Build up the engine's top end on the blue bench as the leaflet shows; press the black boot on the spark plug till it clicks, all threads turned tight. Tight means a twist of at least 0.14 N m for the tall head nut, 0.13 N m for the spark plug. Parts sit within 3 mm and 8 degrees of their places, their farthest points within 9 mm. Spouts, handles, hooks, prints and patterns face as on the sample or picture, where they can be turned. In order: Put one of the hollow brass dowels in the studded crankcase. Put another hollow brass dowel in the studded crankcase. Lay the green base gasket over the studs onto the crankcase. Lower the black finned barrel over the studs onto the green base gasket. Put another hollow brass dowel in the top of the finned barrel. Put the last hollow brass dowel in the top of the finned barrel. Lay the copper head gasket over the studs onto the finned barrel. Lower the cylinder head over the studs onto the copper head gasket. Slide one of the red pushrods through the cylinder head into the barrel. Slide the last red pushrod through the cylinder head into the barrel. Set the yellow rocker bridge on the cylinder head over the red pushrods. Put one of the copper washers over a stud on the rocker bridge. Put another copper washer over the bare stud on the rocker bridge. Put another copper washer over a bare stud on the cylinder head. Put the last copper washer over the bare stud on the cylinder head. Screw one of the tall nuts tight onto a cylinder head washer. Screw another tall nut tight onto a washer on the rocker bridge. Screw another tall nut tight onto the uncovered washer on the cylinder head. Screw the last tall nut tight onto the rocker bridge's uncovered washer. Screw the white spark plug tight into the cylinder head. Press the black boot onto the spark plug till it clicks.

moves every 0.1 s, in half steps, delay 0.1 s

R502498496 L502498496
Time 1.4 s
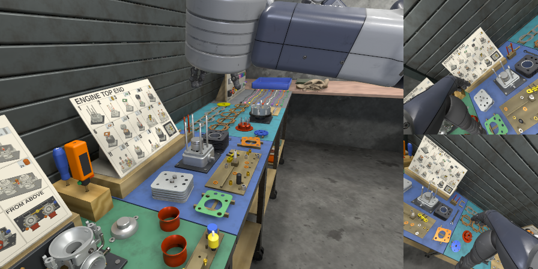C522 R580509492500600500412500547096t515488623i521606624m504606625r487607622l472604602e662508475 L511522409500600500589500454096t515512623i521394624m504394625r487393622l472396602e509491324

R502492496 L502494496
R502480496e497482501 L501480498e500482500
R500464496e497466501 L501464498e500466500
R502452496e496456503 L502452496e499460502
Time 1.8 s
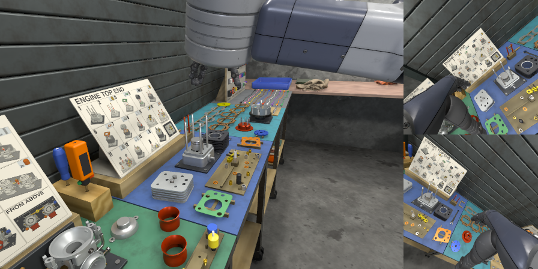C522 R580506492500600499412500547096t515488623i521606624m504606625r487607622l472604602e662506475 L511519409500600500589500454096t515512623i521394624m504394625r487393622l472396602e509489325

R502450496e496454503 L503450495e499458502
R501450498e497454501 L500452496e500456500
R501458498e497458501 L499460497e500458500
R500472496e503468499 L501472498e498466499
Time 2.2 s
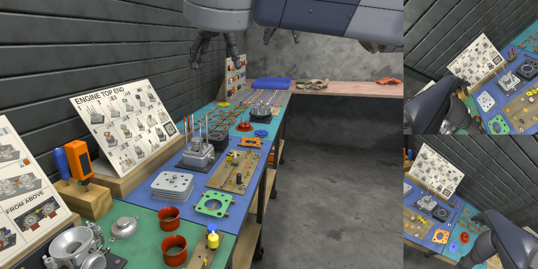C522 R580495492500600500412500547096t515488623i521606624m504606625r487607622l472604602e661496475 L511508409500600500589500454096t515512623i521394624m504394625r487393622l472396602e509479325

R500488496 L502488496
hold
hold
hold
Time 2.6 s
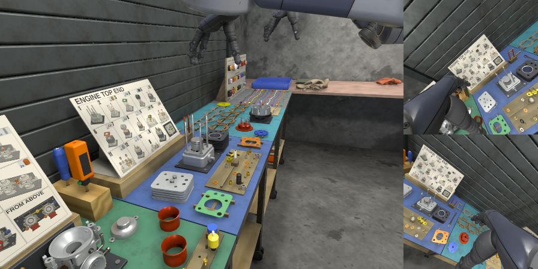C522 R580493492500600499412500547096t515488623i521606624m504606625r487607622l472604602e662492475 L511506409500600500589500454096t515512623i521394624m504394625r487393622l472396602e509475325

hold
B500499500
B503492502
B507480505
B512468508
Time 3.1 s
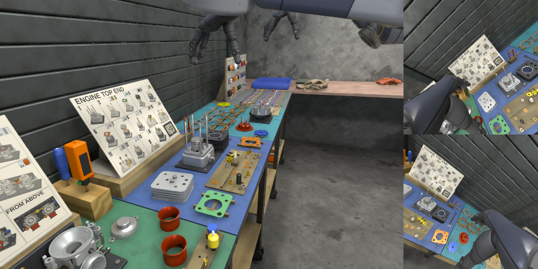C522 R579493492500600500412500547096t515488623i521606624m504606625r487607622l472604602e662492476 L511506409500600500589500454096t515512623i521394624m504394625r487393622l472396602e509475326

B515458510
B517452511
B518450512
B517453512
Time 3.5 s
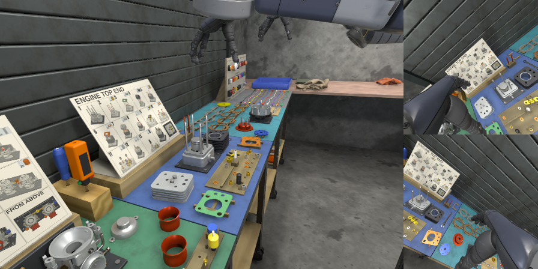C522 R577493510500600500410500544096t515488623i521606624m504606625r487607622l472604602e660492495 L511506425500600500590500456096t515512623i521394624m504394625r487393622l472396602e512475341

B515458510
B512467508
B508479506
B503491503
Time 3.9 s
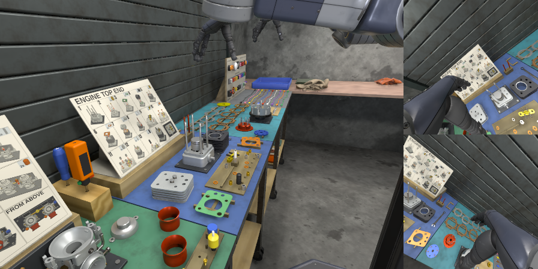C522 R575493530500600499409500541096t515488623i521606624m504606625r487607622l472604602e658491517 L512506442500600499591500459096t515512623i521394624m504394625r487393622l472396602e515475357

hold
hold
hold
hold
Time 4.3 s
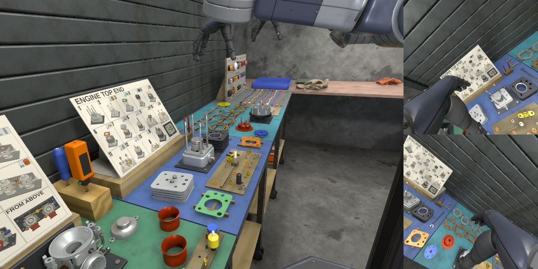C522 R575492530500600500409500540096t515488623i521606624m504606625r487607622l472604602e658491519 L512506442500600500592500460096t515512623i521394624m504394625r487393622l472396602e515475358

hold
hold
R502498496
hold
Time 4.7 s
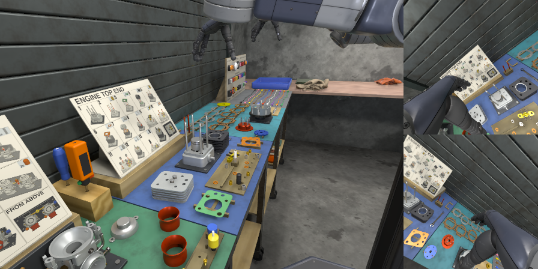C522 R575493531500600499409500541096t515488623i521606624m504606625r487607622l472604602e658492519 L512506444500600499592500460096t515512623i521394624m504394625r487393622l472396602e515475359

hold
hold
Li499500500m500505500r500501500
Li497500500m500529496r500518501l500505503
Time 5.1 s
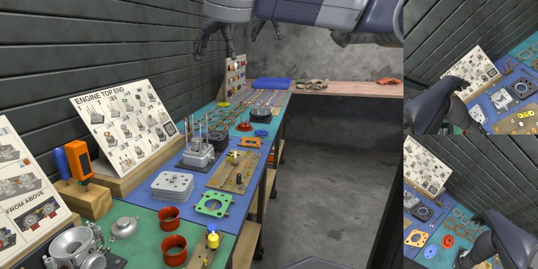C522 R575493531500600500409500541096t515488623i521606624m504606625r487607622l472604602e658492519 L512506443500600500592500460096t515512623i521394624m504394625r487393622l472396602e515475359

Li496500500m501554477r501548490l503533506
Li495500500m502554460r502563461l507560489
Lm502533454r502546449l507559461
Lm501512470r502520458l502532454
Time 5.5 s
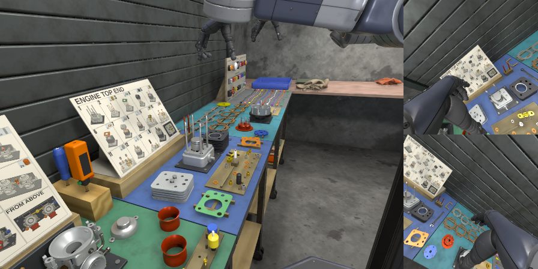C522 R575493531500600499409500541096t515488623i521606624m504606625r487607622l472604602e658492519 L512506443500600500592500460077t515512623i517395624m505445605r488440611l476429608e515475359

Lm500501488r501503482l501507468
Lm500501496l501499490
Lr500500495l501500495
hold
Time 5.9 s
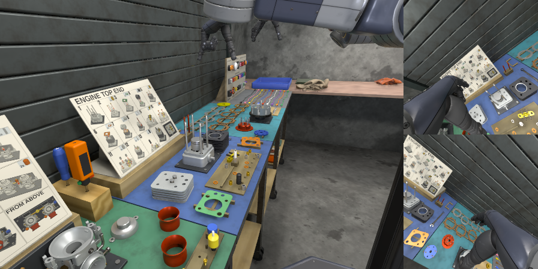C522 R575493531500600500409500541096t515488623i521606624m504606625r487607622l472604602e658492519 L512506443500600500592500460072t515512623i515395624m506456576r490460570l478461562e515475359

Lr500499497l500500498
L502500496t500498500i500504501r500500499
L510510503500502500500t500490501i500516501
L520526509501506498500t500488501i500517498
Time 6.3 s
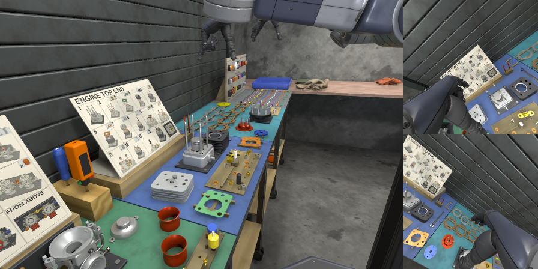C522 R575493531500600499409500541096t515488623i521606624m504606625r487607622l472604602e658492519 L512506443500600500592500460071t515512623i515395624m506457574r490460566l479461560e515475359

L532544517504512497500t500487499i500514494
L541556522504514497500t500488494i501513483
L544564523503516499500t500487486i501511485e499532515
L545568526504516497500t501488484i501510489e500536518
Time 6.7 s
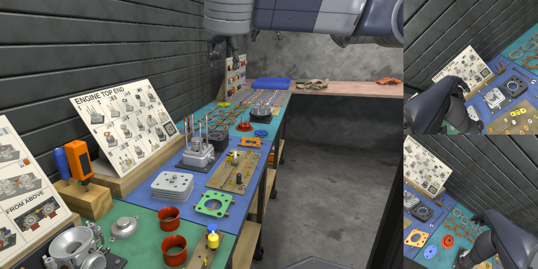C522 R575493531500600499409500541096t515488623i521606624m504606625r487607622l472604602e658492519 L518515447502600501588499453044t515496623i515417618m506457574r490460566l479461560e515481361

L549570528504516497500t501489488i501510497e499542520
Re500500500 L549570528504518497500t501487494i501512500e503540521
L549570528504518497500i501507500e504540520
L547570527504516495500t501489499i501505500e508544521
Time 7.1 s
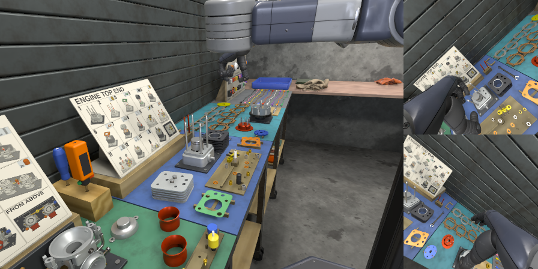C522 R575493531500600499409500541096t515488623i521606624m504606625r487607622l472604602e658492519 L529531454504600503581498442023t516481607i517431608m506457574r490460566l479461560e515489366

L547570527504516495500t500500499i501503499l500499499e509544522
L543572525505516498500t500506500i500501500l500499500e510542520
L540574523505518498500t500501500i500501500e509542513
L535574519504518497500e511544510
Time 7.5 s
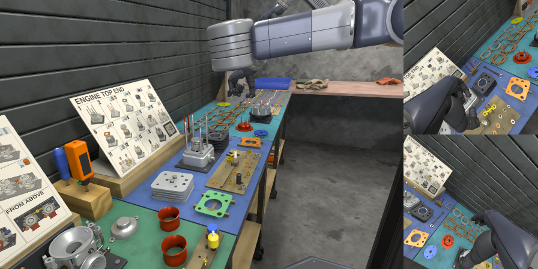C522 R575493531500600499409500541096t515488623i521606624m504606625r487607622l472604602e658492519 L539548461507600505573498432014t517476606i518436607m506457574r490460566l479461559e517498371

L527574513504516497500e510544503
L518574509504514497500t501496500e509540495
L512572503504514497500t500496499i500504499e509538491
L506572501504514497500t501488495i502512494m500500498r500500497l501500498e510538489
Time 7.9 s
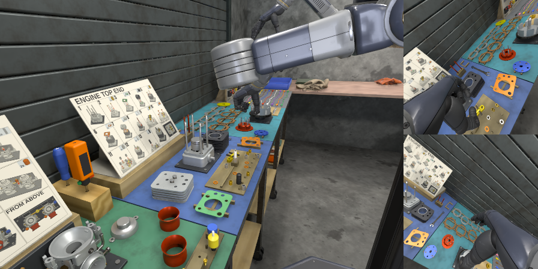C522 R575493531500600499409500541096t515488623i521606624m504606625r487607622l472604602e658492519 L545565465510599506564498423012t517473606i518436608m506457574r490460566l478460560e519508372

L503572499504514497500t500499500i500501500m500499500r500499500l500501500e509536486
L501572498504514497500t500501501i499496501r500500501e511534487
L501572498504514497500e511532490
L502572496504512497500m500500501e511530492
